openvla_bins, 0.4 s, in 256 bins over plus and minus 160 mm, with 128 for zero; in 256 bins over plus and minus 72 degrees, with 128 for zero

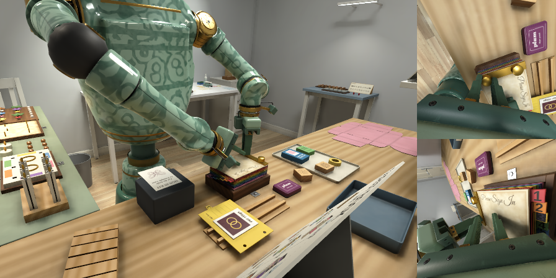R 92 57 730, 63 32 71, -45 90 -1, 25. L 127 35 798, -3 93 36, 10 36 -93, 21. Base. Camera 1212, 3 -93 -36

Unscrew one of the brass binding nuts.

128 128 128 128 128 128 60 128 128 128 128 136 131 77 128 128 128
